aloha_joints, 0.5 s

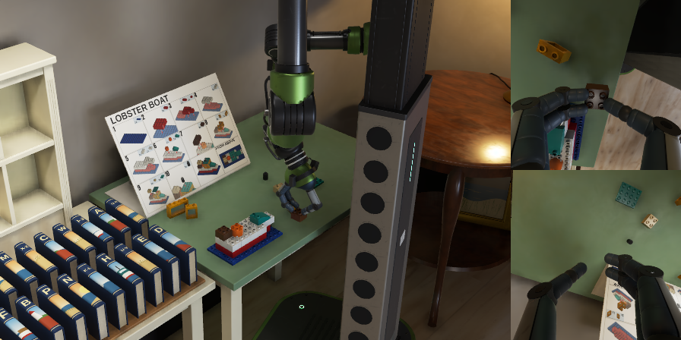R joints -20 -28 115 -40 -94 -80, 279 -223 945, 0 0 -100, -17 98 0, 25, tips 0 -22 145, 12 21 147, -12 21 147. L joints -62 -24 85 28 -90 41, 89 92 794, 0 0 -100, -97 25 0, 18, tips 0 18 129, 12 -17 130, -12 -17 130. Torso joints 831. Base. Camera -534 1718 1967, 36 -78 -51, -91 -42 1
[-1.088, -0.416, 1.487, 0.496, -1.579, 0.712, 0.14, 0.000, 0.018, 0.129, 0.012, -0.017, 0.130, -0.012, -0.017, 0.130, -0.351, -0.484, 2.004, -0.691, -1.646, -1.404, 0.20, 0.000, -0.022, 0.145, 0.012, 0.021, 0.147, -0.012, 0.021, 0.147, 0.831, 0.000, 0.000, 0.000]

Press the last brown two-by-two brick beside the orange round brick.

[-0.915, -0.489, 1.601, 0.502, -1.621, 0.723, 0.03, 0.000, 0.012, 0.126, 0.012, -0.013, 0.129, -0.012, -0.014, 0.129, -0.352, -0.485, 2.007, -0.691, -1.648, -1.405, 0.21, 0.000, -0.022, 0.145, 0.012, 0.021, 0.147, -0.012, 0.021, 0.147, 0.831, 0.000, 0.000, 0.000]
